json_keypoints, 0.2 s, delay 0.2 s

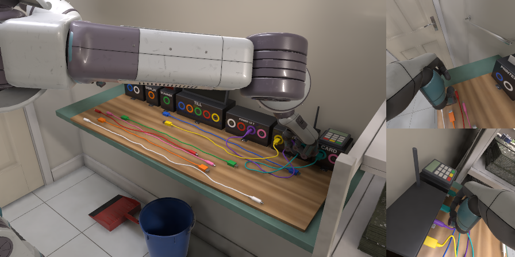R 743 -486 55, 13 16 -98, 5 -99 -15, 0, tips 21 52 132, 28 70 135, 9 55 80. L 558 330 149, 28 4 -96, 9 -100 -2, 11, tips 24 -36 133, 26 -81 135, 8 -54 93. Base. Camera -225 -838 730, 66 55 -51, 63 -77 0
{"right": {"points": [727.6, -505.5, 172.6, 742.7, -476.5, 56.7, 743.7, -496.2, 53.6], "thumb": [21.3, 52.3, 132.4], "index": [27.6, 70.3, 135.2], "middle": [9.1, 55.4, 79.7]}, "left": {"points": [524.5, 325.4, 264.0, 559.2, 314.8, 148.5, 556.4, 345.9, 149.1], "thumb": [24.1, -35.9, 133.3], "index": [26.4, -80.6, 135.2], "middle": [8.4, -54.5, 92.7]}, "base": [0.0, 0.0, 0.000]}

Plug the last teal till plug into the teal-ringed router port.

{"right": {"points": [725.5, -506.6, 171.6, 740.1, -476.3, 55.9, 741.3, -498.2, 52.5], "thumb": [24.3, 38.5, 133.4], "index": [26.6, 78.7, 134.6], "middle": [8.1, 55.2, 90.6]}, "left": {"points": [524.9, 325.5, 264.3, 559.7, 315.0, 148.9, 556.9, 345.9, 149.4], "thumb": [24.3, -36.4, 132.5], "index": [26.4, -80.7, 135.3], "middle": [8.4, -54.5, 92.8]}, "base": [-0.3, 0.1, -0.001]}
